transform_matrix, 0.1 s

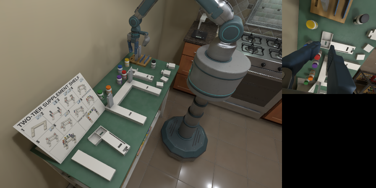R 629 57 198, 0 0 -100, -100 -3 0, 26. Base. Camera 115 1016 844, 29 -63 -72, -89 -45 4
matrix: 0.034 -0.999 -0.001 0.629 -0.999 -0.034 0.004 0.057 -0.004 0.001 -1.000 0.198; gripper: 0.026
base: 0.000 0.000 0.000

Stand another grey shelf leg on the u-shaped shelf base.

matrix: 0.032 -0.999 0.002 0.648 -0.999 -0.032 -0.002 0.005 0.002 -0.002 -1.000 0.199
